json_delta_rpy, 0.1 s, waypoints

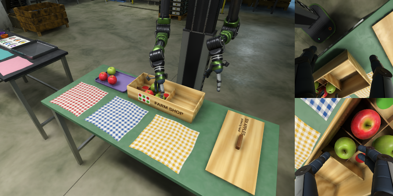R 528 -1 88, 7 7 -99, -70 -70 -10, 69, tips 0 -43 145, 12 43 147, -12 43 147. L 339 264 158, 0 0 -100, 69 72 0, 126, tips 0 75 145, 12 -74 147, -12 -74 147. Base. Camera 1309 396 772, -65 -41 -64, -53 85 0

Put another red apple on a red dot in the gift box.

{"right": {"position": {"x": 0.3, "y": -10.6, "z": 44.0}, "rotation": {"roll": 0.0, "pitch": 0.1, "yaw": 0.0}, "grip": 0.56, "thumb": {"thumb_x": 0.0, "thumb_y": -0.3, "thumb_z": 0.0}, "index": {"index_x": 0.0, "index_y": 0.4, "index_z": 0.0}, "middle": {"middle_x": 0.0, "middle_y": 1.0, "middle_z": 0.0}}, "left": {"position": {"x": -0.1, "y": -0.1, "z": 0.0}}}
